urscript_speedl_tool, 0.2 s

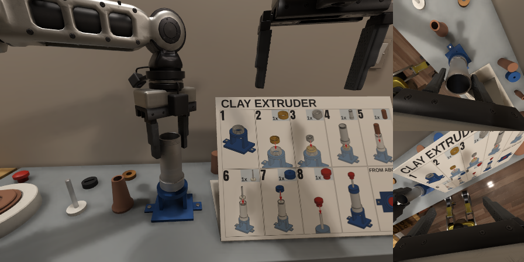R 155 10 237, 0 100 0, 98 0 -21, 110. L -56 149 306, 0 100 0, 72 0 69, 58. Base. Head 12 20. Camera 319, 0 35 94, 100 0 0

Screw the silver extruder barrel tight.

speedl(in_tool([0.000, 0.000, 0.000, 0.00, 0.00, 0.00]), a=5) # right
rq_move(0) # right
speedl(in_tool([0.003, 0.000, -0.003, -0.01, 0.01, -1.64]), a=5) # left
rq_move(119) # left
set_base([0.000, 0.000, 0.00])
set_head([0.00, 0.00])
